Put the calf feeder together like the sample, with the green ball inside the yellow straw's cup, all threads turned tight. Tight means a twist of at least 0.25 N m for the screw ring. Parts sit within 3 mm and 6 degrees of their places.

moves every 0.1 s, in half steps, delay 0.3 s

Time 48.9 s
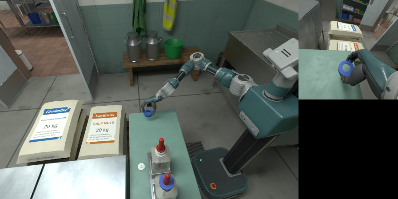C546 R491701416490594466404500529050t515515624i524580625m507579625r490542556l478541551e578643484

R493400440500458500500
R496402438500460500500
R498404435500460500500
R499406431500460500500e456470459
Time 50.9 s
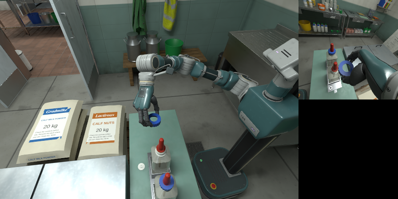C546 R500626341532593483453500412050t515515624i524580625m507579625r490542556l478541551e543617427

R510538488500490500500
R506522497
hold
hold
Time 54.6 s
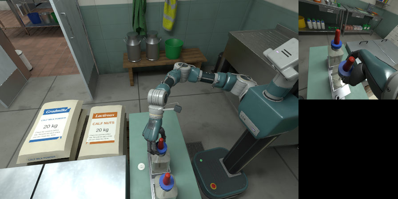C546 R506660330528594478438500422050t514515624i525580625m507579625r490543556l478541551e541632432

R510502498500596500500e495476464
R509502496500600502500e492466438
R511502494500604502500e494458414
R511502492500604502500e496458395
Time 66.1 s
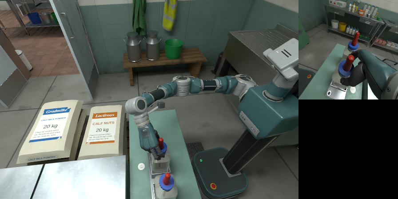C546 R506662329540592503508500400063t515508624i524586626m506586625r490540566l478539560e538637407

R502500500500508500500i500495500m500495500
R504500499500510500500t500499500m500495500
R504500499500518500500t500503500i500499500m500498500
R503500504500528500500t501511499i499497499m500496499r500500498l501501498
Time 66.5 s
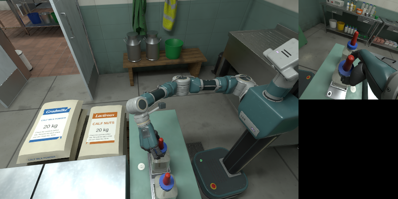C546 R506662329540592502503501400054t515512624i524581626m506580625r490540566l478539560e538637409

R503500506500546500500t502519498i499494499m500494498r500500497e502500567
R505500505500562502500t502519498i499493499m500493498l501500497
R507498505500580502500t502519497i499491499m500490498r500500497l501500497
R507500505498590502500r500500497
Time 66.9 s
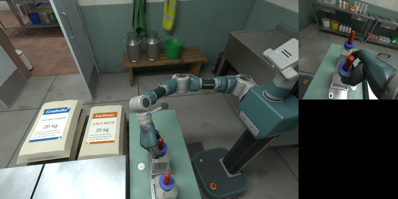C546 R506662329540592494484501401052t515513624i524580625m506580625r490540565l479540558e538638418

R509500504498592500500l500500498
R511500502498588500500r500500497l500500498e519448547
R510500500500586500500e512454520
R510500500500588500500r500501497l500501498e506462499
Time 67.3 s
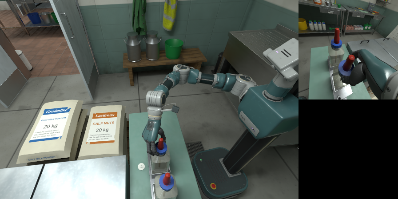C546 R506662330529592474432500427051t516514624i524580625m507580625r490540561l479540555e542633435

R510500498498592500500e497472472
R510500498498598500500e492466445
R511500496500604500500r500501498l500501498e488462417
R511498494500606500500e490464392
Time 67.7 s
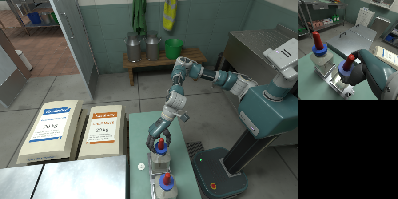C546 R507662330508592462402500479051t515514624i524580625m507580625r490541558l479540553e543625436

R511498492500606502500e493474377
R510498490500608502500r499501499e500484368
R510500490502606500500e513470365
R510500490502598500500e529454374
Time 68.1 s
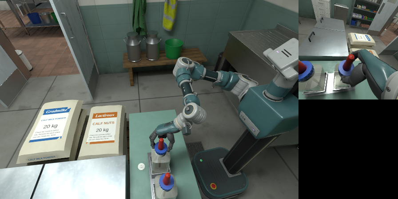C546 R507662330484592463408500540051t515514624i523580625m506580625r490542557l478541551e542619423

R508498490502586500500e536456389
R506498491500568500500e529482415
R505498493500550500500e515508438
R503498495500532500500
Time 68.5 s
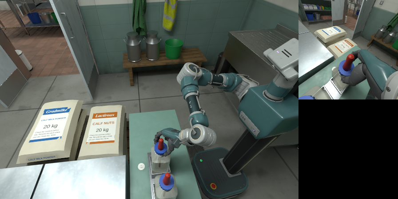C546 R508662329462591485461499592051t515514624i523581625m506580625r490542556l478541551e546611393

R504498497500520500500
R504498497500510500500e506500487
Re505496493
hold
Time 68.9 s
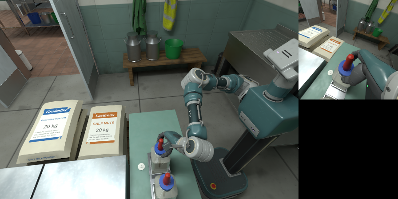C546 R508662328459591495485499599051t515514624i523580625m506580625r490542556l478541551e548612386

hold
R502496500500498500500t501509499i500495500m500495499
R502496502500494500500t500501500i500500501m500499500
R502496502500490500500t500499500i500501500m500501500
R503498504500486500500t500499500i500502500m500502500
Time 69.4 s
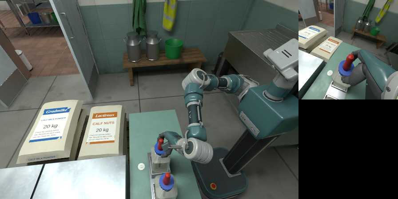C546 R508662328459591496488499599051t515514624i523580625m506580625r490542556l478541551e549611384

R503498504500476500500t500498500i500502499m500502500e500480522
R503498504500464500500t500498500i500503500m500503500e504466534
R501498506500446500500t500495500i500504500m500504500r500500503l500500502
R499500506500428500500r500499504l500499503
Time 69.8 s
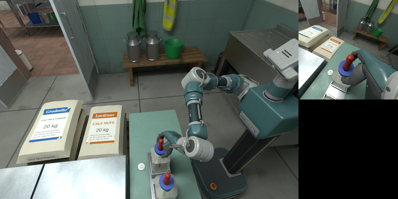C546 R508662329460591493480499598055t515512624i524583626m506582626r490542556l478541551e548609388

R498500509502414498500i500501500r501497504l501498506
R497500507502404498500r500499505
R497498505500400500500r500500504l500500503
R495500505500398500500r500500504l500500502e495528625
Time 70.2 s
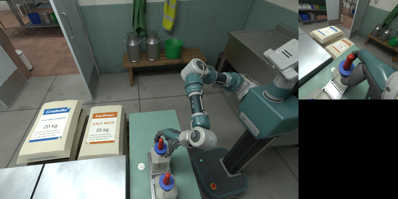C546 R508662329465591480448499586063t515508624i524586625m506585626r490542558l478541553e548605397

R494500503500398500500r500500502l500500502
R494500501500400498500r500500502
R494500499500406498500e502546573
R491500498500414500500r500500501
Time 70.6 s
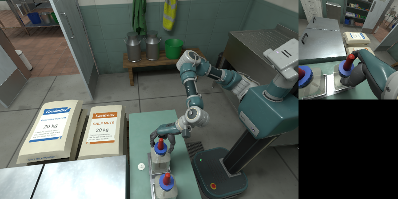C546 R507662330486592463406499534064t515507624i524586625m506586626r490541564l478540557e546608421

R493498495500418500500
R495500495500420498500
R495498495500420498500e477580484
R497498493500414500500e469604455
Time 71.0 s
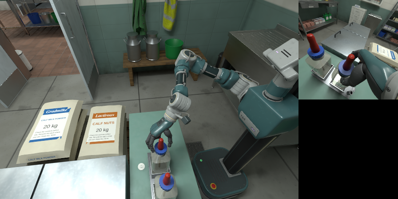C546 R507662330514592464407500463064t515507624i524586625m506586626r490540566l478540559e546618438

R497502493500408500500e470594426
R499502492500408500500e476552407
R500500492498414500500
R502496491498430502500
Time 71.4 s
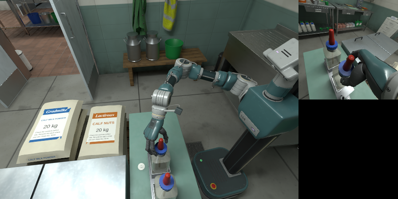C546 R506662330533592478443501418064t515507624i524586625m506586626r490540566l478540559e540635430

R503500495500448502500
R504498497502464502500
R504498497500476500500
R504500497500488500500
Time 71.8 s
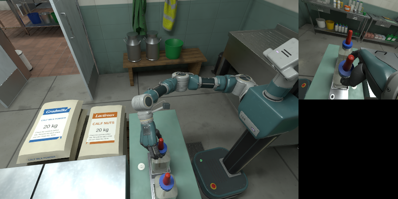C546 R506662329540592497493500400064t515507624i524586625m506586626r490540566l478540559e538637412

R502500500
hold
hold
hold
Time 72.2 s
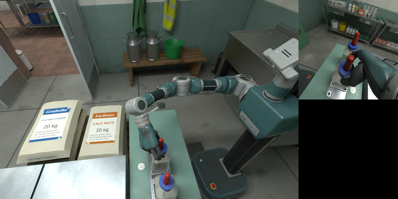C546 R506662329540591503508500400064t515507624i524586625m506586626r490540566l478540559e538637407

R504502497500502500500t500505500i500496500m500495500
R504502497500504500500t500506500i500495500
R502502500500506500500m500495500
R502500500500508500500t500505500i500495500m500494500
R502500500500510500500t500504500i500495500
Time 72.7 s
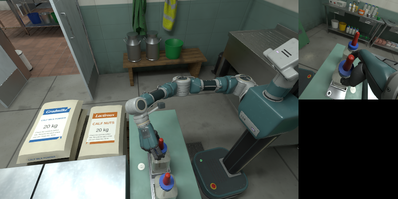C546 R506662329540591503508500400063t515508624i524586625m506585626r490540566l478540559e538637407

R504500499500512500500t500499500i500499500m500499500
R504500501500518502500t501506500i500498500m500498499
R504500501500528502500t502514499i499496499m500495498r500500497l501500498e500500543
R505500503500544500500t502519498i499493499m500492498
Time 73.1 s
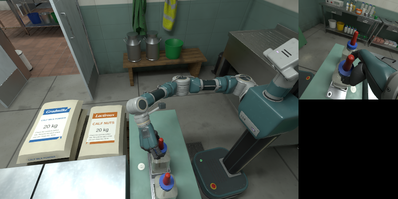C546 R506662329541591501501500400053t515512624i524580626m506579626r490540566l478540559e538638410

R505500505500562500500i499492499r500500497l501500497
R505500505500576500500t501518497i499491499m499491498r500500497
R507500505500586502500i499490499l500500498e518470584
R509500504498590500500r500500497l500500498
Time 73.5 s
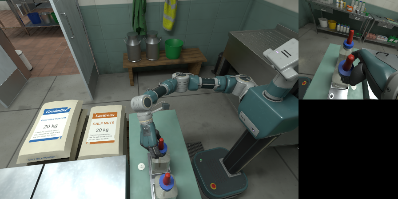C546 R506663329539592492478501402050t515514624i524580625m507579625r490540563l479540557e539638423

R509500502498588500500r500500497l500501498
R509500502498586500500
R510500500500588500500m500491498r500501497l500501498e504468497
R510500498500592500500e497470474
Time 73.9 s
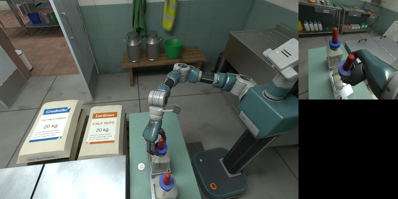C546 R506663330527592471427500431050t515515624i524580625m506579625r490540560l479540555e543631437

R511500496500598500500e492466447
R511500496500602500500r500501499l500501498e489464421
R511500494500606500500e489466396
R511500492500606502500e493470377
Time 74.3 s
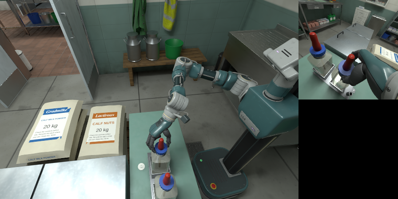C546 R507663330509592462403500477050t515515624i524580625m506579625r490541557l478541553e543625436

R510500490500608502500r499501499e500480368
R510500490500606500500e511474366
R508500488502598500500e527458373
R506500491502588500500e535454385
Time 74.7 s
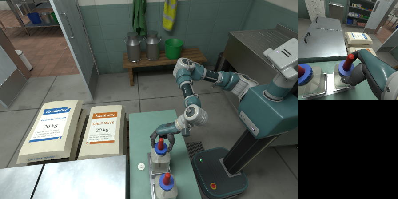C546 R508663330478591466416499554050t514514624i524580625m506579625r490542557l478542551e542617412

R506498491500570500500e530478411
R505498493500552500500e515508438
R503498495500534498500
R503498495500522498500t504517498r500501500
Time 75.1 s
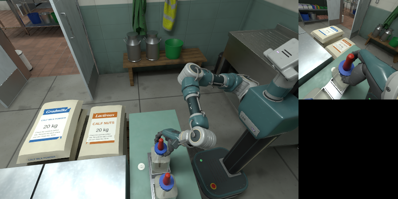C546 R508663329461591487466499594050t514515624i524580625m506579625r490542556l478542551e547610390

R504498497500512500500e507500482
hold
hold
hold
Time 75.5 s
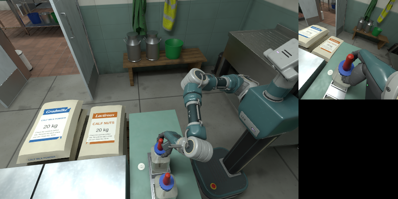C546 R508663329460591495486499599050t514515624i524580625m506579625r490542556l478542551e548612385

R502498500500496500500t501510499i499495499m500495499
R502496500500494500500t500501500i500499500m500499500
R502496500500490500500t500499500i500501500m500501500
R502498500500486500500t500499500i500502500m500502500
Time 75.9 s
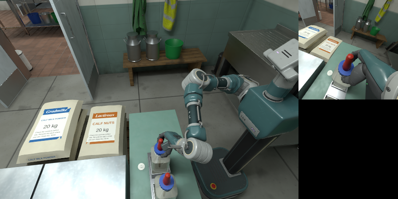C546 R508663329459591496488499599050t515514624i524580625m506579625r490543556l478542551e548612384

R502498502500476500500t500499500i500502500m500503500e500480522
R503498504500464500500t500498500i500503500m500503500e502466534
R503498506500446500500t500494500i500505500m500506500r500499502l500499501
R501500508502428500500t500495500i500504500m500504500r500500504l501498505
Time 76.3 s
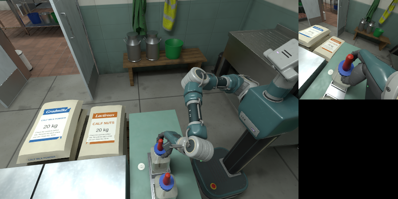C546 R508662328460591493480499598054t515512624i524582625m506581625r490543556l478542551e548611386

R498500509502412500500t500497500i500502500r500499504l500498504
R495500507500404498500r500497505l501498504
R495500505500400498500r500497504l501499505
R495500505500398500500r500498504e497526623
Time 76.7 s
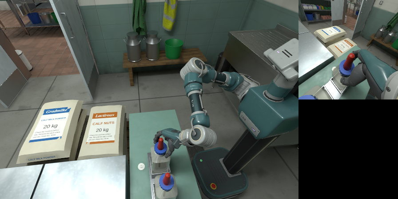C546 R508662329466592478442499582064t515507624i524586625m506586625r490542559l478540553e547605397

R494500503500398500500
R494498501500400500500r500500502
R494500499500406500500
R493500497500414498500r500501501e499544549
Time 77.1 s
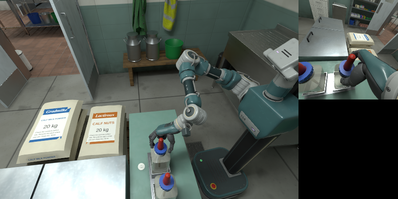C546 R507662330493592461401499517064t515507624i524586625m506586625r490540564l479539559e546610427

R493500495500418498500
R493498495498420498500
R495500495498420500500e480580490
R495498493500416500500e471600457
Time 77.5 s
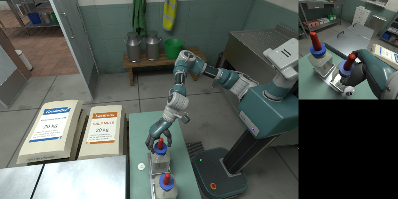C546 R507662330518592465410501456064t515507624i524586625m506586625r490540565l479539559e545618438

R497500493502408500500e472592428
R499500492500408500500
R502500491498414500500
R503500493500430502500
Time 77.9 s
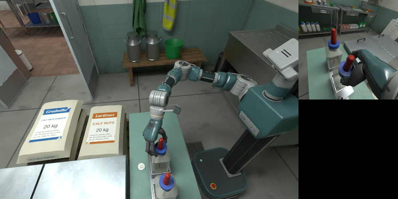C546 R506662330535592481449501414064t515507624i524586625m506586625r490540566l479539559e540635430

R503500495500446502500
R502498498500464502500
R504498497500478500500
R504498497500488500500
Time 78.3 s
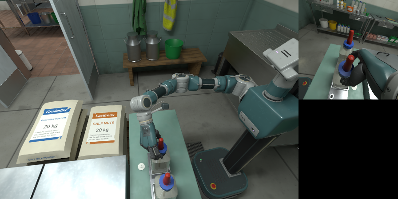C546 R506663329540591498493501400064t515507624i524586625m506586625r490540566l479539559e538638416

hold
hold
R502500500
hold
